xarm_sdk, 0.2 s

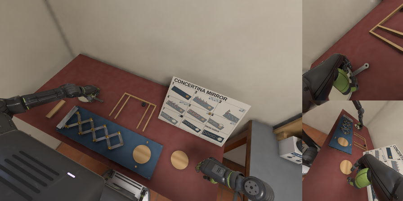R 289 -354 161, 0 0 -100, 33 94 0, 10, tips 15 29 125, 15 64 125, 7 43 74, -10 40 66, -21 39 59. L 480 389 15, 0 0 -100, -100 3 0, 14, tips 17 -26 106, 17 -67 107, 6 -43 74, -10 -40 66, -21 -39 60. Base. Camera 123 -141 838, 52 18 -84, 41 -91 6
right.set_servo_cartesian([289.0, -354.4, 161.2, 179.8, -0.1, 160.5])
right.set_gripper_position(85)
right.move_thumb(15.0, 29.3, 124.5)
right.move_index(15.3, 64.5, 125.5)
right.move_middle(6.6, 43.3, 74.3)
right.move_ring(-9.9, 39.9, 65.7)
right.move_little(-21.4, 39.3, 59.5)
left.set_servo_cartesian([479.5, 389.0, 14.6, -179.8, -0.1, -91.7])
left.set_gripper_position(126)
left.move_thumb(17.2, -26.1, 106.5)
left.move_index(17.5, -67.3, 107.2)
left.move_middle(6.3, -43.2, 74.0)
left.move_ring(-9.9, -40.2, 66.0)
left.move_little(-21.4, -39.1, 59.6)
base.move(0.0, 0.0, 0.0)

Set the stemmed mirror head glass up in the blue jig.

right.set_servo_cartesian([289.3, -354.3, 161.2, 179.8, -0.1, 160.5])
right.set_gripper_position(87)
right.move_thumb(15.0, 28.8, 124.3)
right.move_index(15.2, 64.9, 125.3)
right.move_middle(6.5, 43.9, 73.5)
right.move_ring(-9.9, 39.9, 65.8)
right.move_little(-20.8, 38.6, 58.9)
left.set_servo_cartesian([480.0, 388.7, 1.1, -179.8, -0.1, -91.7])
left.set_gripper_position(128)
left.move_thumb(17.8, -26.6, 106.1)
left.move_index(17.5, -67.4, 107.2)
left.move_middle(6.3, -43.2, 74.2)
left.move_ring(-9.9, -40.3, 66.1)
left.move_little(-21.1, -39.1, 59.7)
base.move(-0.1, -0.1, 0.0)
